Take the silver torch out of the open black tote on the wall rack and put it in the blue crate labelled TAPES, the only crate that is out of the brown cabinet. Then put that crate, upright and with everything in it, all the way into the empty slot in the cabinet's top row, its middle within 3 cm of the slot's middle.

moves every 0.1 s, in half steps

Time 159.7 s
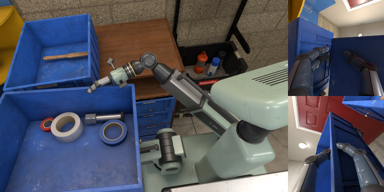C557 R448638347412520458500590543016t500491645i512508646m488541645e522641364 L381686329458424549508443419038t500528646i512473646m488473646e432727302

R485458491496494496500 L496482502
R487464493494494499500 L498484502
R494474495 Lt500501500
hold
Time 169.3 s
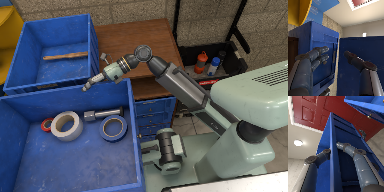C557 R446634346414527456503588548016t500491645i512508646m488541645e517632365 L383693330459426553509439422038t500528645i512473646m488473646e432731300

R504492502484500505500 L492442497
R504490502484500499500 L496460502
R504490502485500491500
R504490500487498483500 L502488504
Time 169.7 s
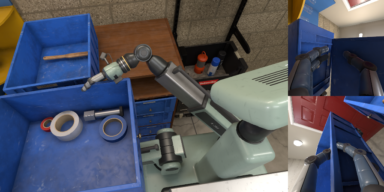C557 R446634346415528456504588548016t500491645i512508646m488541645e517631365 L381687329458424550510442419037t500527645i512473646m488473646e431727301

R504492500488498475500
R504492502487498471500 Lt500503501
R504492502489498467500 Lt500505501
R504492502489496467500 Lt500506502
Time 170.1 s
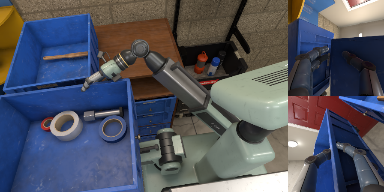C557 R445633346418538457514586549015t500492645i512507646m488540646e514625364 L381687329458424550510442419034t500524644i512473646m488473646e431727301

R504492502489496467500 Lt500507502
R504492504487496471500 Lt500508502
R504492504488498473500 Lt500509502
Lt500510503
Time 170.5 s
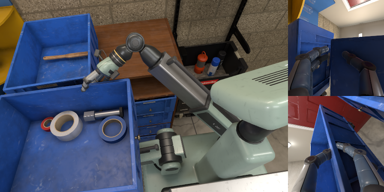C557 R445633346425549456524583550015t500491645i512507646m488540646e510619365 L381687329458424550510442419034t500524644i512473646m488473646e431727301

Rt500519489i500484493m500470492 Lt500511503
Lt500511503
Lt500511502
L504492502
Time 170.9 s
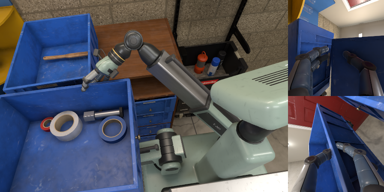C557 R446633346426551456527582551015t500491645i512507646m488540646e509617365 L381687329458424550510442419037t500526645i512473646m488473646e431727301

Lt500511502
hold
R504496502488500497500 L504496502
R504496502486502503500 L504502502
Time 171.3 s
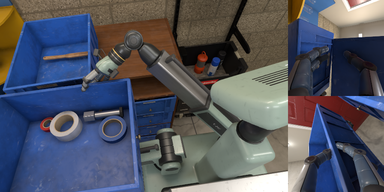C557 R446633346426551456526582551015t500491645i512507646m488540646e509617365 L381687329458424550510442419038t500528646i512473646m488473646e431727301

R504496502487502507500 L502514502
R504496502485502511500 L502524504t500509501
R504492502485502511500 L502536504
R504492504485502509500 L502540502t500505500
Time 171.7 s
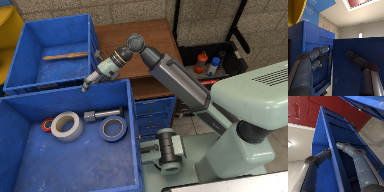C557 R446634346423547456522584550017t500490645i512507647m488541645e511621365 L381691329458424550510442419045t500535647i512473646m488473646e431730301

R504490504486504505500 L502530502t500501500
Rt500524485i500480489m500469496 Lt500499499
Lt500497499
Lt500497499
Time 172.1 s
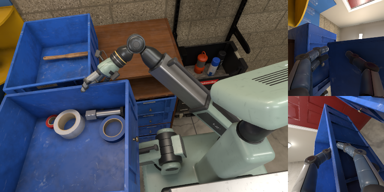C557 R445634346423547457523583551018t500490646i512509647m488541645e511621365 L381694329458424550510442419043t500533646i512473646m488473646e431733301

Lt500497500
Lt500497500
L504498502t500497500
R506496501 L504502502t500497500
R506504501 L504510502
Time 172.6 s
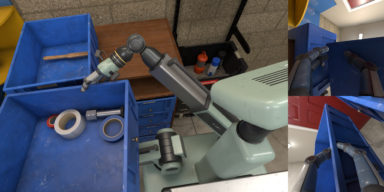C557 R445634346423547457523583551018t500490646i512509647m488541645e511620364 L381695329458424550510442419039t500529646i512473646m488473646e431733301

R506516501 L502522502t500499500
R506516501i500477488 L502522502
hold
hold
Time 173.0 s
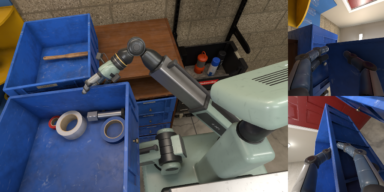C557 R446638346423547457523583551018t500490646i512509647m488541645e512624364 L381698329458424550510442419038t500528646i512473646m488473646e431736301

hold
hold
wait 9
R506492501484500501500 L515502517496504502500
R504490502 L529508534492510505500
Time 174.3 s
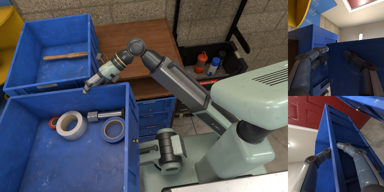C557 R446638346423548457523583551018t500490646i512509647m488541645e512624364 L381698329459424550510441420038t500528646i512473646m488473646e431736301

R504488500484500503500 L545516554487516507500
R502486498 L558520567483520508500
R499482494483500508500 L573528578479526510500
R497478490483500510500 L584532585477530512500
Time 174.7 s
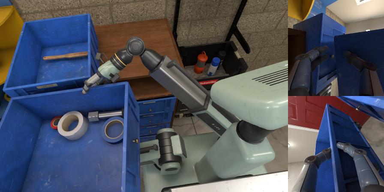C557 R445637346424548457524583550019t500490646i512509647m488541645e511623364 L389702339466427560504435424038t500528646i512473646m488473646e434737304

R495474486483500511500 L594538586475532512500
R492472483483500511500 L600540584475534512500
R492468481483498513500 L605542579475536512500
R490464479483498515500 L607544575475538512500
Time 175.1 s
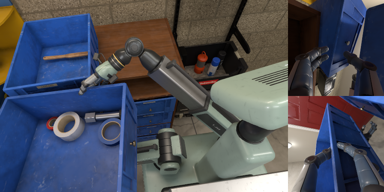C557 R443634343422546457522584550019t500490646i512510647m488542645e510621362 L404709353482434573496426433038t500528646i512473646m488473646e438739309

R488462479481498518500 L610546569475540512500
R488460475481498516500 L614546565475542512500
R486460473481500516500 L614548565475542510500
R486460473481500516500 L612548567475542508500
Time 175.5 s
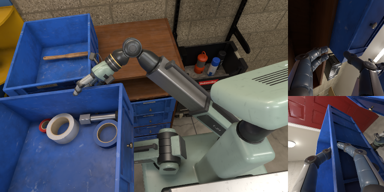C557 R441630340421542455517585549019t500490646i512510647m488542645e508620360 L419716362500443582488419443038t500528646i512473646m488473646e443740313

R486460475481500516500 L607548573474542506500
R486460475481498516500 L601548580472542506500
R486462477481498516500 L599550582472542506500
R488466479481500516500 L601552580470542507500
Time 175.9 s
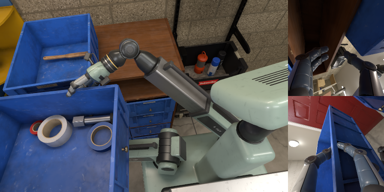C557 R438625335419538454513587548019t500490646i512510647m488542645e506618357 L436724374521455587480411458038t500528646i512473646m488473646e446741320

R490470483481500514500 L607554573470542507500
R495474486 L610554567471542509500
R497480492 L613556559471542509500
L615556550471544511500
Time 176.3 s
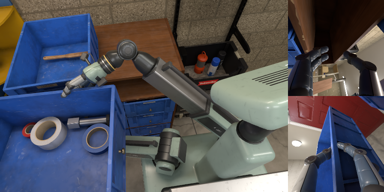C557 R436622332418534454510588547019t500490646i512510647m488542645e505616355 L455734387544471585475405480038t500528646i512473646m488473646e450741330

L610554541473542510500
R504490500485500507500 L605550533475540510500
L590542524477534510500
Rt500523486m500467495 L576536516481530508500
